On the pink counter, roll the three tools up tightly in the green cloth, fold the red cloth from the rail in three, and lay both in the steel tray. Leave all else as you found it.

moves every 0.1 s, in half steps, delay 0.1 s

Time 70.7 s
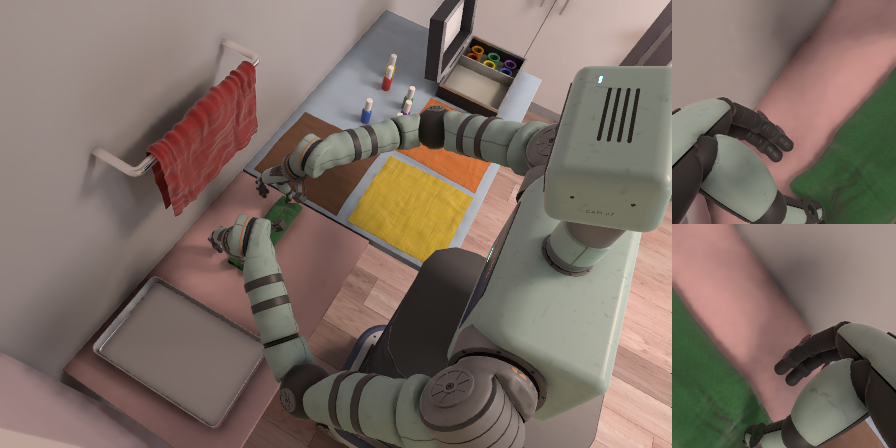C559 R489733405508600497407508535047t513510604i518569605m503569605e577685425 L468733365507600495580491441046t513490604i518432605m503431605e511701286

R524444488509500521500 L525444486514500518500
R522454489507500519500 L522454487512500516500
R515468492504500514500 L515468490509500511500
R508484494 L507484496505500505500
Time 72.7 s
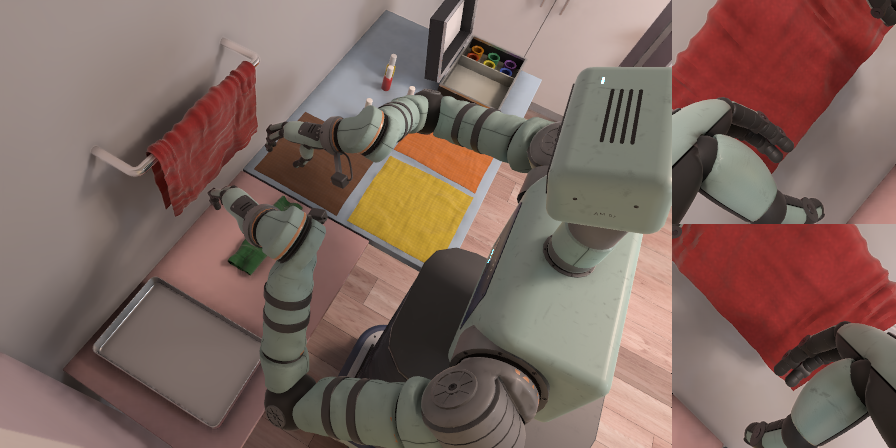C559 R494669388467593514415464538044t513511604i518568605m503568605e569674426 L474670353473593524570536438044t513489604i518433605m503432605e505697282

R483398510502500507500 L484396512505500505500
R480398511503500505500 L478398511505500505500
R475406516503500505500 L473406513505500505500
R463418523503502505500 L461418522
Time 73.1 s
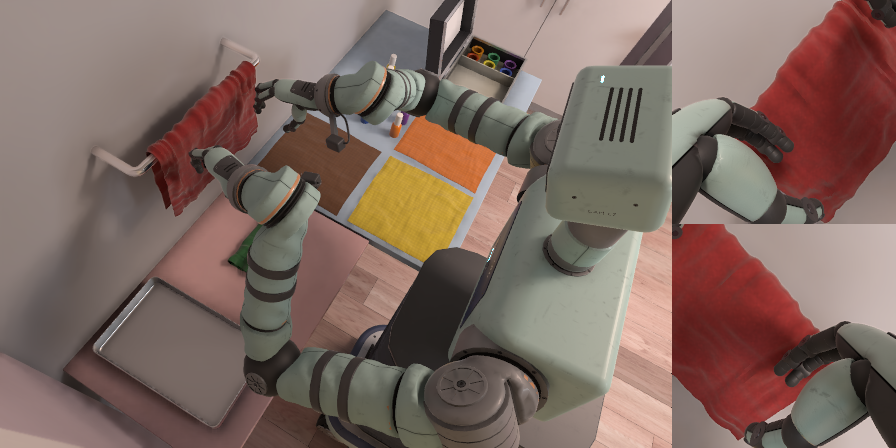C559 R489648391463592516416460537044t513511604i518568605m503568605e562661425 L469648356470592527569540439044t513489604i518433605m503432605e497682292

R450434530 L451434528
R448458531501500502500 L448458529501500502500
R455480529 L453482526
R470496519 L467496516
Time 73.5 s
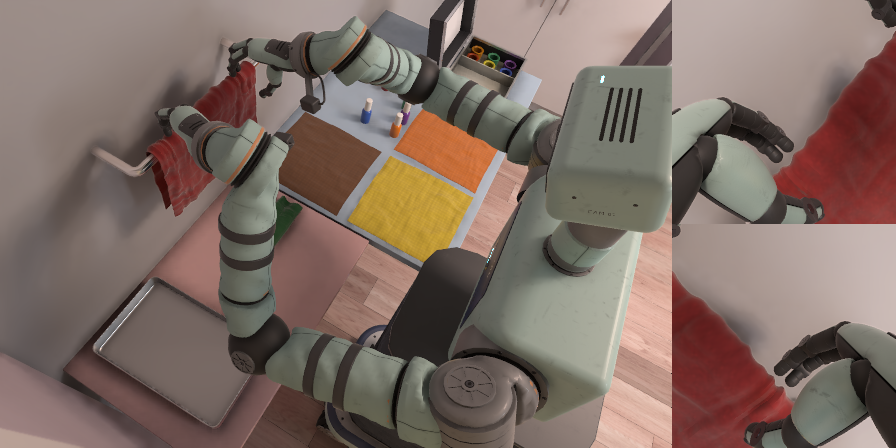C559 R478636398462591517417459538044t513511604i518568605m503568605e557651423 L458636362469591527568541440044t513489604i518433605m503432605e492668297

R485504510 L481502507
R495502503
hold
hold
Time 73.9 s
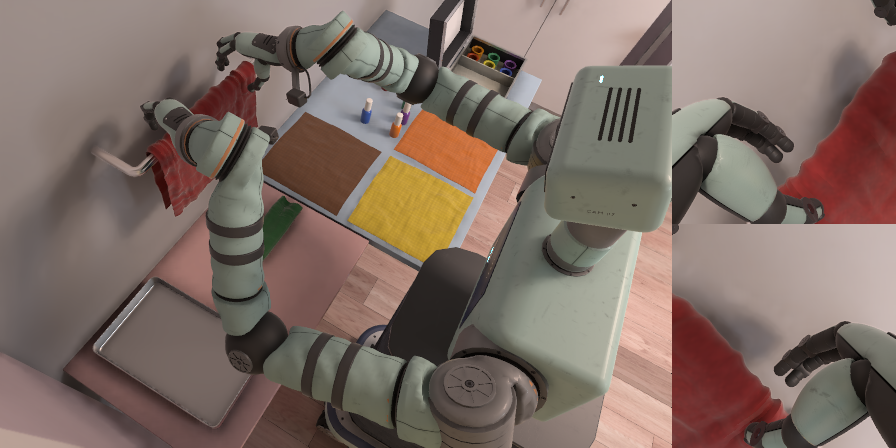C559 R474637400462591517417458538044t513511604i518568605m503568605e557650422 L454637364468591528568542440044t513489604i518433605m503432605e491667297

hold
hold
hold
L502498499
R504498499
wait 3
R500502500 L500502500
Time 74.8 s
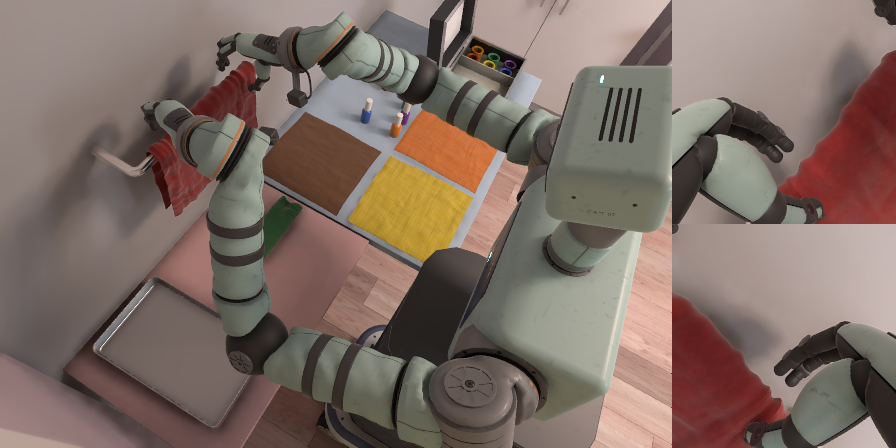C559 R474637400462591517417458538044t513511604i518568605m503568605e557650422 L454637364468591528568542440044t513489604i518433605m503432605e491667297

R498508501 L497508503
R493518504 L494518507
R488528505 L492526508
R488532505 L491532510
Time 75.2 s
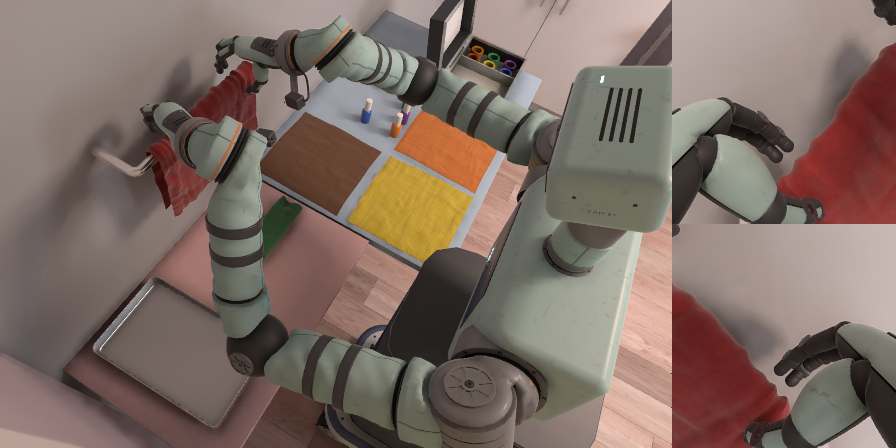C559 R473639401462591517417458537044t513511604i518568605m503568605e557652423 L453640365468591528568542440044t513489604i518433605m503432605e492668296

R488532505 L491534510
R490534506 L493532509
R493532504 L494532507
R498528501 L498528501
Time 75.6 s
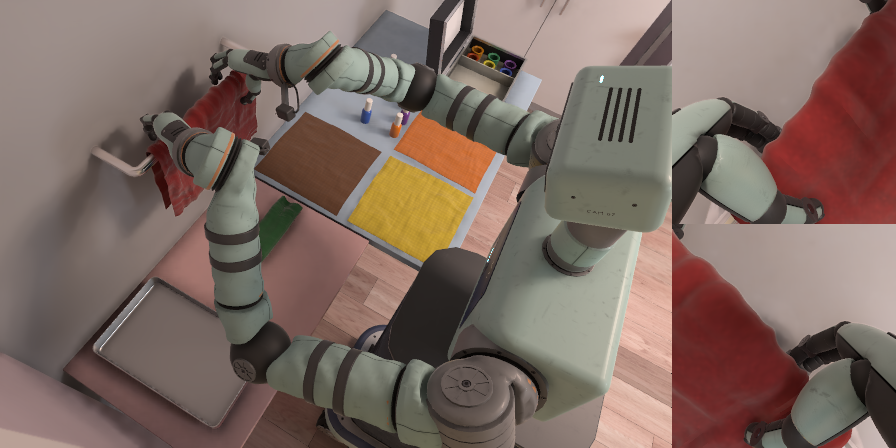C559 R470647402462591517417458538044t513511604i518568605m503568605e558656423 L451647367468591528568542440044t513489604i518433605m503432605e493673294

R502522499 L502524499
R507516496 L507514496
R512510495 L510510493
R514504496 L511504491
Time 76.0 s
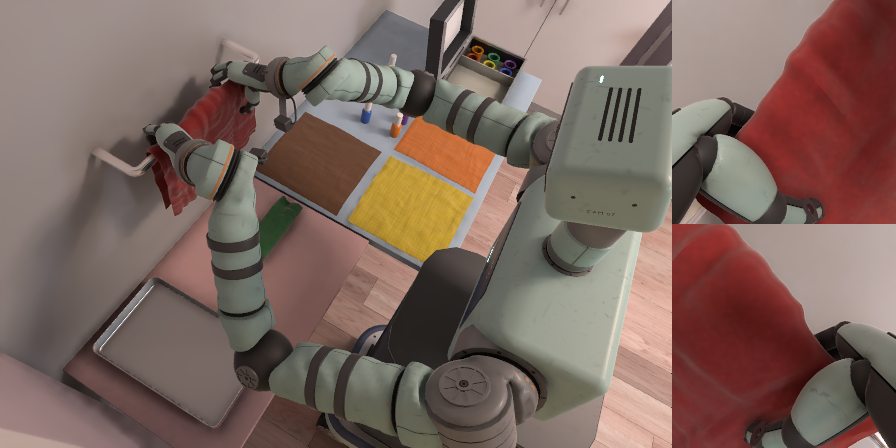C559 R470653402462591517417458537044t513511604i518568605m503568605e559660423 L450653368468591528568542440044t513489604i518433605m503432605e494676293

R512502495 L511502491
R510502494i500499500 L510504493
R510502494 L510502493
L508502492i500505501
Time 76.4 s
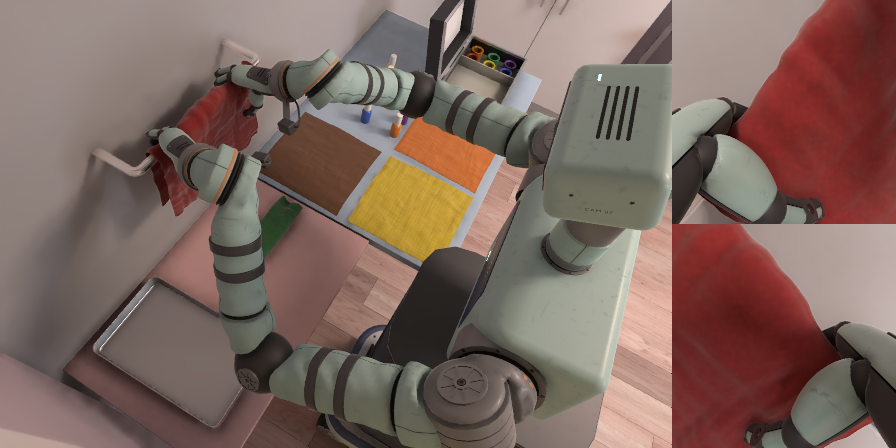C559 R471654402462591517417458538045t513511604i518570605m503568605e560661423 L451654367469591527568541440046t513489604i518429605m503432605e494678292

Ri499496500 L508502494501500502500i500507501
Ri499495500 L508502494i500508501
Ri499494500 Li500509501
Li500510500
R508500494i500494500 Li500510500
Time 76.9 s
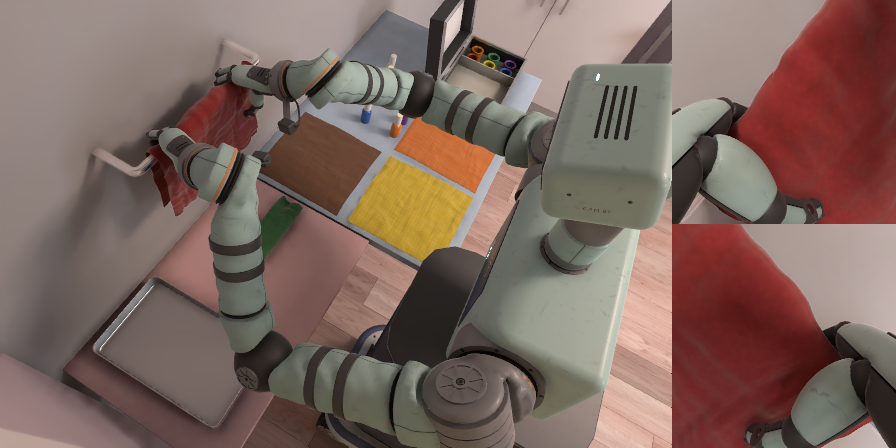C559 R471654402463591517417459538045t513511604i518570605m503568605e560661423 L451654367470591527569540440046t513489604i518429605m503432605e494677292

Ri500494500 Li500510500
L508500494i500510500
R508496494i500494501 L508498494
R512492493 L511494491i500509500
R517488490 L516488488
R520484487i499495500 L519484484i500507500
